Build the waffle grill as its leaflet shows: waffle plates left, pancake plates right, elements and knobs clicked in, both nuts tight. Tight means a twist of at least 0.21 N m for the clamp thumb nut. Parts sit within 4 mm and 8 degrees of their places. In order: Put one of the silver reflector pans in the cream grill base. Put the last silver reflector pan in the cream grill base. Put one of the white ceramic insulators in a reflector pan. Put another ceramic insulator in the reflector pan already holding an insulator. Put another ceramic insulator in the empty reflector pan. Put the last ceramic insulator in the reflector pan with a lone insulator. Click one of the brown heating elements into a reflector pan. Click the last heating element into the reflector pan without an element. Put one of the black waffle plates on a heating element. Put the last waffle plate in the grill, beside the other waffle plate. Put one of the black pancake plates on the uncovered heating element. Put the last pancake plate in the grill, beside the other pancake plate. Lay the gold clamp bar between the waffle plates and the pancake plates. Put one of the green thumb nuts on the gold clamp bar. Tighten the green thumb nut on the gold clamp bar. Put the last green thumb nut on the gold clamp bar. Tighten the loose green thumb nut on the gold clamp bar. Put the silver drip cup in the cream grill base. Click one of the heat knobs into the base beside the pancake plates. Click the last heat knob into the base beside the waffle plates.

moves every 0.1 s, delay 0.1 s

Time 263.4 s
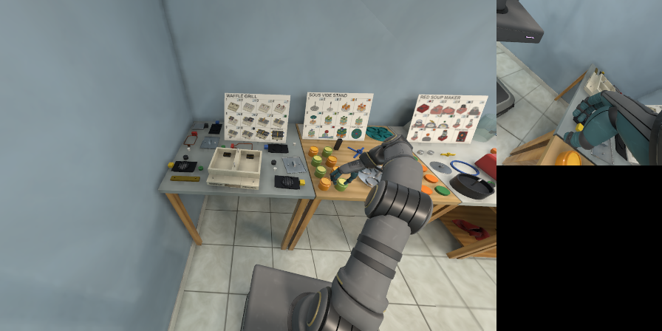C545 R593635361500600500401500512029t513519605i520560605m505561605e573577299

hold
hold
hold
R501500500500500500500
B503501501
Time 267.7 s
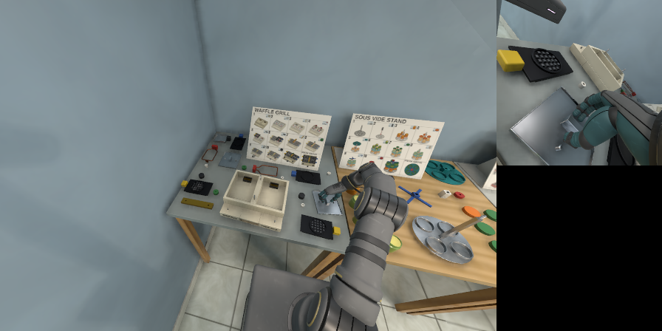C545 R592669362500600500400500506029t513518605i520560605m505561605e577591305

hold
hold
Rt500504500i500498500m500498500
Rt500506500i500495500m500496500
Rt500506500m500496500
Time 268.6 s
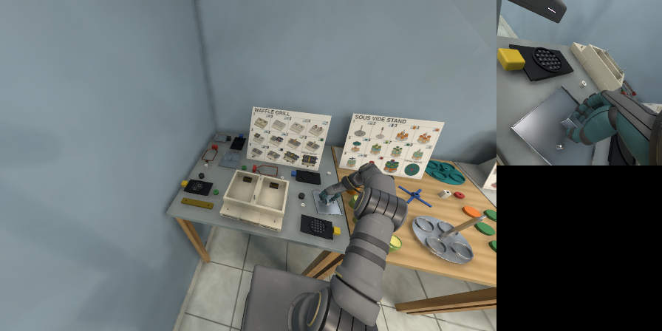C545 R592669362500600500400500506015t513526605i520554605m505554605e577591305

Rt500506500i500495500m500495500
Rt500500499i500499500m500495500
Rt500507498i499497499m500498499
R500500500t501514494i499494497m500496497
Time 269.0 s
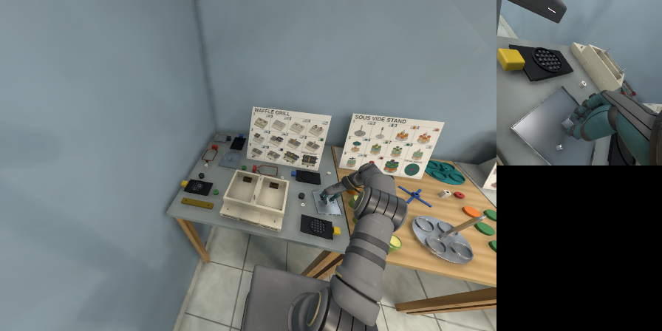C545 R592669362500600500400500506009t513529606i520550606m505550606e577591305

Rt502520493i499492497m500494496
Rt502518493
Rm499493497
R500497500
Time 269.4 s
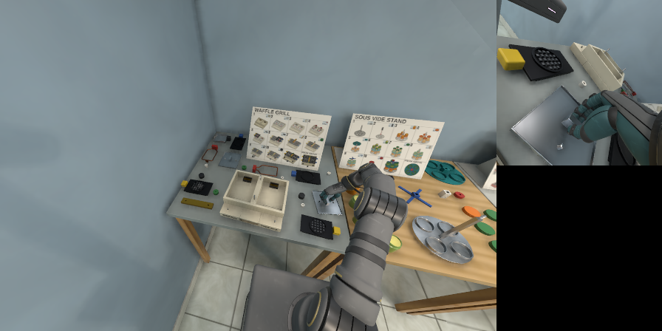C545 R592669362500600500400500506007t513531605i520550605m506550605e577591305

R500488500
R499475500
R495459500500501500500
R490446500500502500500
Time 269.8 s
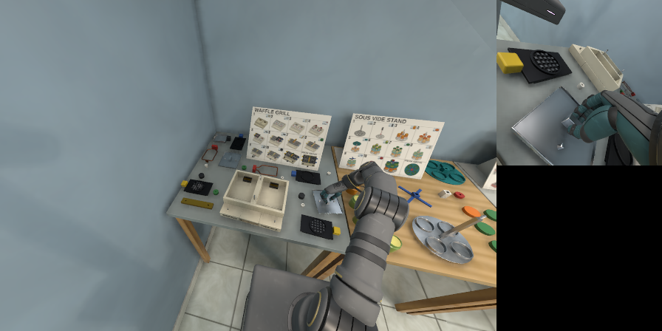C545 R592666362500600500400500506007t513531604i520550605m505551605e577589305

R477438502500503500500
R463439503500503500500
R446449504500503501500e467460485
R435463505500504501500
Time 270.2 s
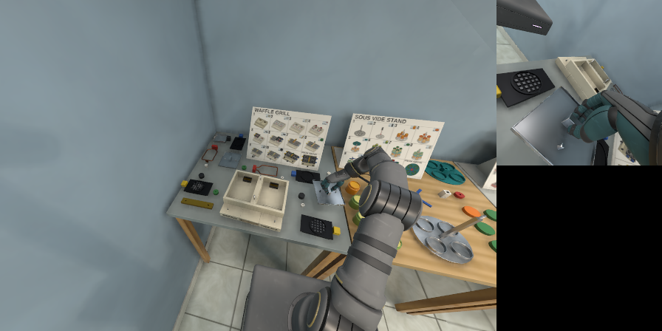C545 R585646363501600500400501509007t513531604i520550605m505551605e571577300

R427478506500504500500
R423489506500505500500
R421496506500505500500
R421499506500505501500
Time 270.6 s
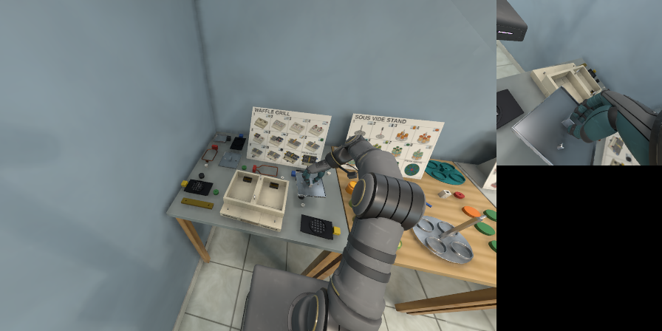C545 R561636365501600500401501514007t513531604i520550605m505551605e559565295

R422500506500504501500
R422500506500504501500t502516494i498491496
R422500506500504500500
R422500506500505500500
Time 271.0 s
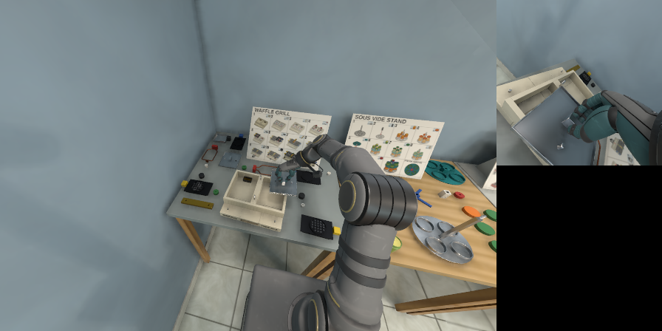C545 R533637367501600500402501520007t513531604i520550605m505551605e550561293

R423503506500505500500
R426508505
R437517505500503501500
R450525504
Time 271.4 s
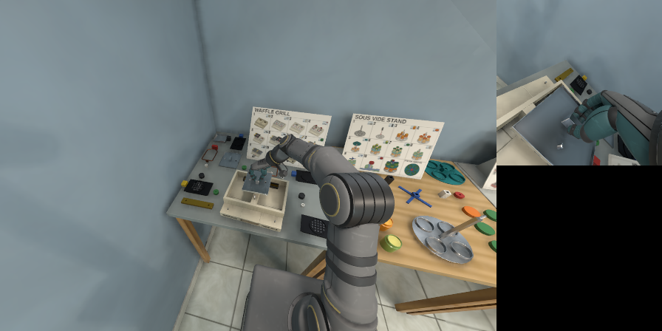C545 R505638369501600499403501525007t513531604i520550605m505550605e542562294

R470528503501502500500
R486526501501501500500e491509509
R497517500
hold
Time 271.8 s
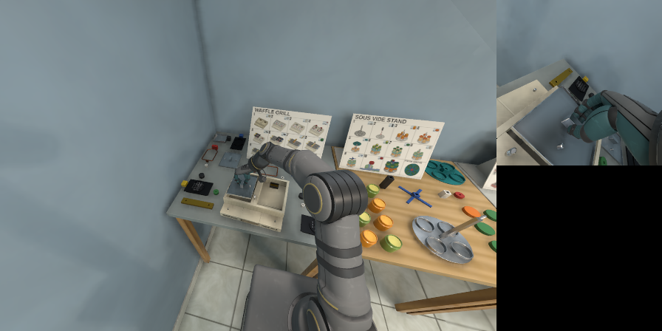C545 R492647370501600499404501527007t513531604i520550605m505551605e537566298

hold
hold
R501499500
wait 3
R502499500
hold
hold
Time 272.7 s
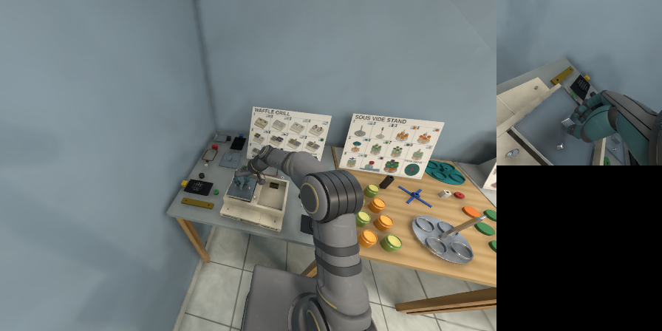C545 R492649370501600500404501527007t513531604i520550605m505550605e537566299

hold
R501500501500501500500
R501501501501501500500i498491497m500492496
R501503501
R501505500
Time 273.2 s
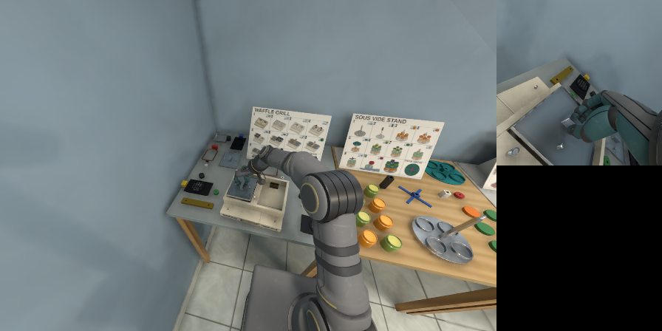C545 R492649370501600500404501528007t513531604i520550605m505550605e537566299

R501510500
R501515500
R501518500
R501518500
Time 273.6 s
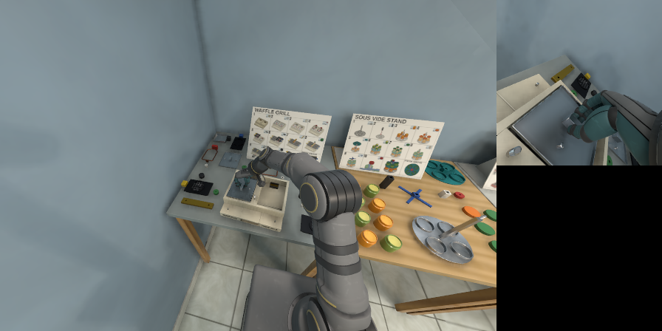C545 R492653371501600501404501528007t513531604i519550605m506550605e537567300

R501518500
R501518500
R501512499
R501506499
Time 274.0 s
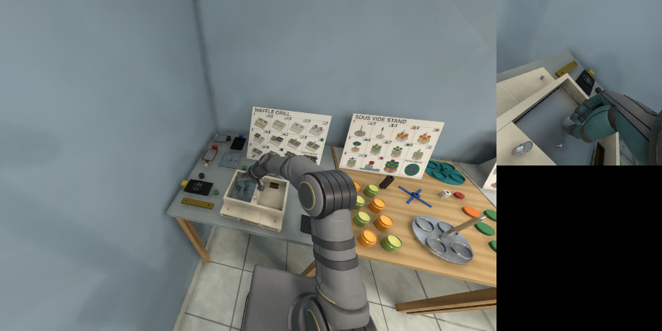C545 R492659371501600501404501528007t513531604i519550605m506550605e537570303

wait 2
R501500500
Rt501512496i500493498m499494497
Rt500504499i500498499m500498499
Rt500499500i500501500m500501500
Rt500499500i499501500m500501500
Rt500498500i499502500m500502500
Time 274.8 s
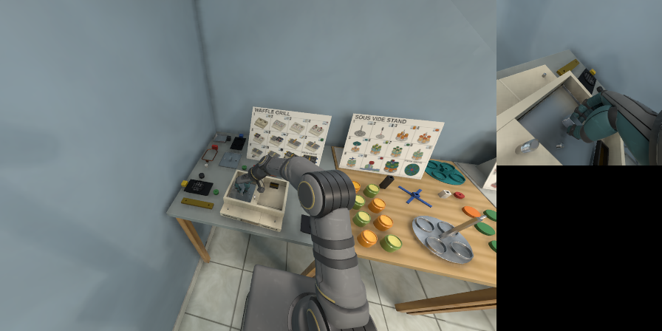C545 R492661371501600501404501528010t513529605i520552605m506551605e537571303

Rt500498500i500502500m500502500
Rt500493500i500506500m500506500
Rt500490500i500508500m500508500
Ri500506500
hold
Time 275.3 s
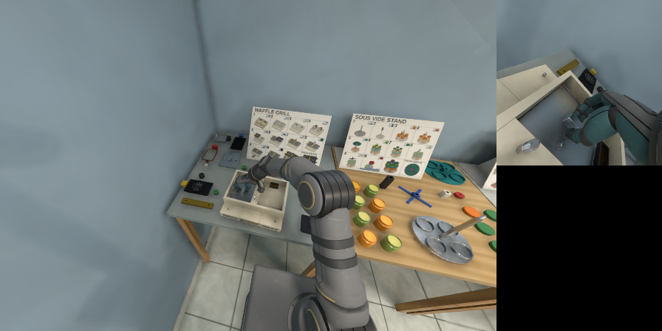C545 R492661371501600501404501528022t513523605i519557605m506557605e537571304

Ri501501500
hold
R501498500
R501490500
R501480501
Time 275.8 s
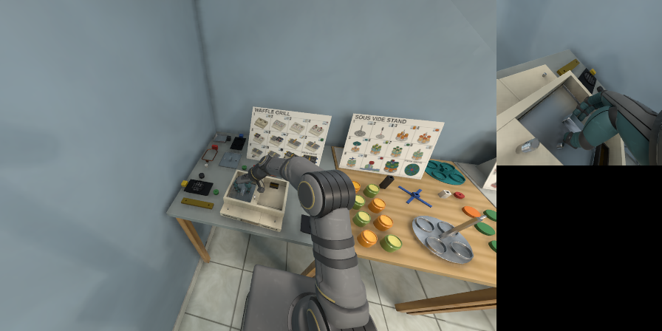C545 R492661371501600501404501528030t513518605i520560605m506561605e537571303

R503469509500501501500
R505463519
R508461533
R510463542
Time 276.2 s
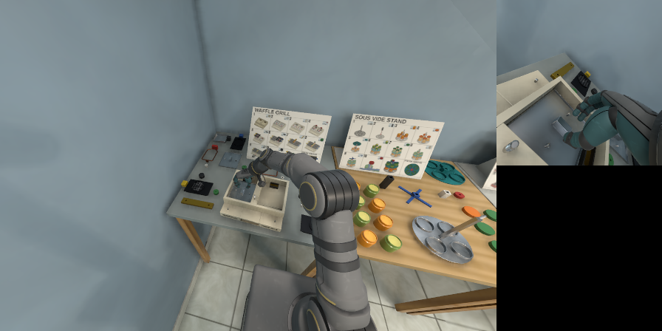C545 R492652373500600501404500529030t513518605i520561605m506561605e537569302

R510469543
R509476537499501500500
R506485523
hold
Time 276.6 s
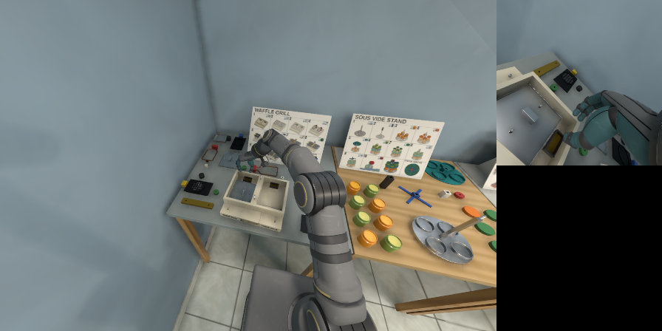C545 R495640387500600500404500529030t513518605i520561605m506561605e536576308

R502497502501500500500
R501499500
hold
hold
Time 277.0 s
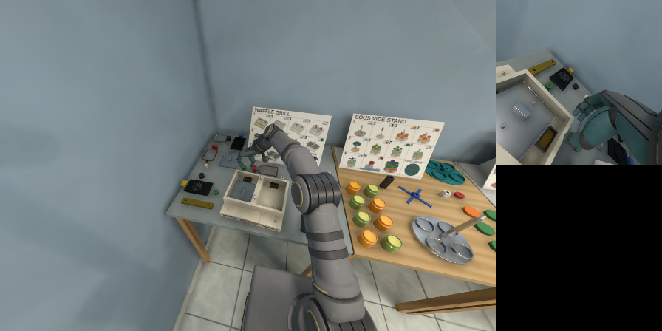C545 R496639390500600500404500529030t513518605i520561605m506561605e536579309

B503506500
B509516500
B516528500
B522539500
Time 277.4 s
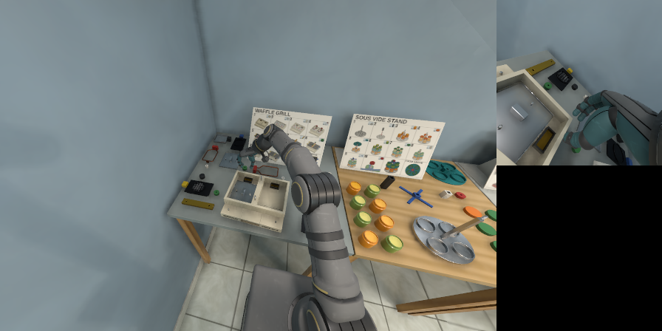C544 R496639390500600500404500529030t513518605i520561605m506561605e534579311

B527548500
B531554500
B533558500
B534560500
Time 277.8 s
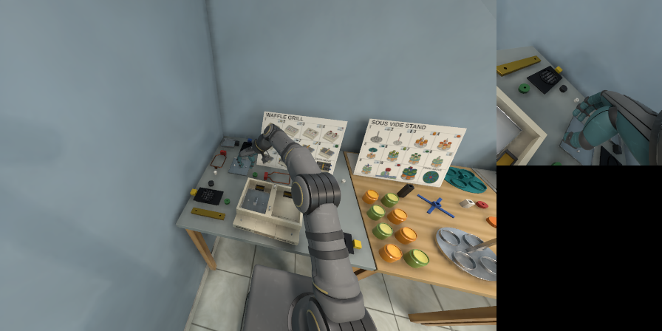C545 R496639390500600500404500529030t513518605i520561605m506561605e533579312

B533558500
B530554500
B526547500
B521538500
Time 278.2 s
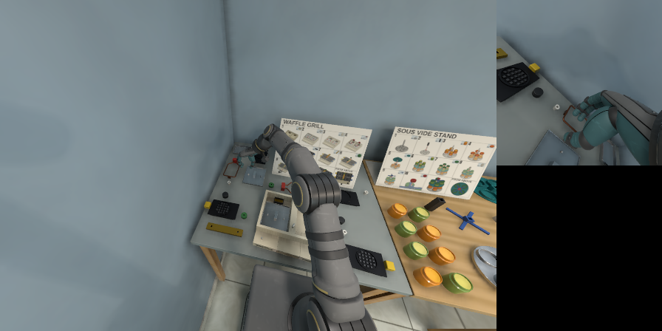C545 R496639390500600500404500529030t513518605i520561605m506561605e536579309

B515527501
B509516500
hold
hold
